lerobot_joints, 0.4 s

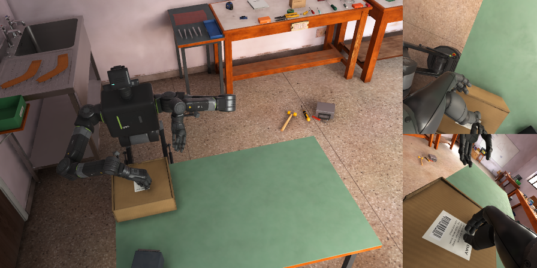R joints 80 23 -60 95 91 -77 -25, 470 26 113, -1 5 -100, -2 100 5, 6, tips 15 36 124, 21 56 125, 4 56 125, -13 57 121, -28 59 109. L joints 105 71 -62 140 105 -96 -135, 365 229 214, 74 -37 -57, 51 -25 82, 57, tips 15 -9 125, 21 -88 126, 4 -74 125, -13 -90 122, -27 -91 109. Torso joints 190. Base. Camera 1657 236 1499, -73 7 -68, 17 98 -8
{"right_j1.pos": 79.7, "right_j2.pos": 22.7, "right_j3.pos": -59.9, "right_j4.pos": 95.2, "right_j5.pos": 90.8, "right_j6.pos": -76.9, "right_j7.pos": -25.3, "right_grip.pos": 6, "right_thumb_x.pos": 15.0, "right_thumb_y.pos": 35.9, "right_thumb_z.pos": 124.4, "right_index_x.pos": 20.7, "right_index_y.pos": 56.5, "right_index_z.pos": 125.1, "right_middle_x.pos": 3.9, "right_middle_y.pos": 56.5, "right_middle_z.pos": 125.1, "right_ring_x.pos": -12.7, "right_ring_y.pos": 57.0, "right_ring_z.pos": 121.4, "right_little_x.pos": -27.8, "right_little_y.pos": 59.2, "right_little_z.pos": 109.4, "left_j1.pos": 104.8, "left_j2.pos": 71.1, "left_j3.pos": -62.1, "left_j4.pos": 140.1, "left_j5.pos": 104.9, "left_j6.pos": -96.5, "left_j7.pos": -134.7, "left_grip.pos": 60, "left_thumb_x.pos": 14.5, "left_thumb_y.pos": -8.7, "left_thumb_z.pos": 124.6, "left_index_x.pos": 21.0, "left_index_y.pos": -88.3, "left_index_z.pos": 125.6, "left_middle_x.pos": 3.9, "left_middle_y.pos": -74.1, "left_middle_z.pos": 125.4, "left_ring_x.pos": -12.6, "left_ring_y.pos": -89.7, "left_ring_z.pos": 121.7, "left_little_x.pos": -27.1, "left_little_y.pos": -90.5, "left_little_z.pos": 108.7, "t1.pos": 189.5, "forward.pos": 0.0, "left.pos": 0.0, "turn_left.pos": 0.0}

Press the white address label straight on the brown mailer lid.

{"right_j1.pos": 80.2, "right_j2.pos": 21.6, "right_j3.pos": -61.0, "right_j4.pos": 92.4, "right_j5.pos": 90.9, "right_j6.pos": -76.0, "right_j7.pos": -27.0, "right_grip.pos": 5, "right_thumb_x.pos": 12.3, "right_thumb_y.pos": 36.6, "right_thumb_z.pos": 124.4, "right_index_x.pos": 20.7, "right_index_y.pos": 56.5, "right_index_z.pos": 125.1, "right_middle_x.pos": 3.9, "right_middle_y.pos": 56.5, "right_middle_z.pos": 125.1, "right_ring_x.pos": -12.7, "right_ring_y.pos": 57.0, "right_ring_z.pos": 121.4, "right_little_x.pos": -27.7, "right_little_y.pos": 59.8, "right_little_z.pos": 109.4, "left_j1.pos": 104.6, "left_j2.pos": 71.1, "left_j3.pos": -62.2, "left_j4.pos": 140.0, "left_j5.pos": 104.7, "left_j6.pos": -96.3, "left_j7.pos": -134.9, "left_grip.pos": 60, "left_thumb_x.pos": 14.6, "left_thumb_y.pos": -8.8, "left_thumb_z.pos": 124.6, "left_index_x.pos": 21.0, "left_index_y.pos": -88.5, "left_index_z.pos": 125.6, "left_middle_x.pos": 3.9, "left_middle_y.pos": -74.4, "left_middle_z.pos": 125.2, "left_ring_x.pos": -12.6, "left_ring_y.pos": -89.9, "left_ring_z.pos": 121.7, "left_little_x.pos": -27.4, "left_little_y.pos": -91.2, "left_little_z.pos": 108.5, "t1.pos": 190.1, "forward.pos": 0.1, "left.pos": 0.0, "turn_left.pos": 0.0}
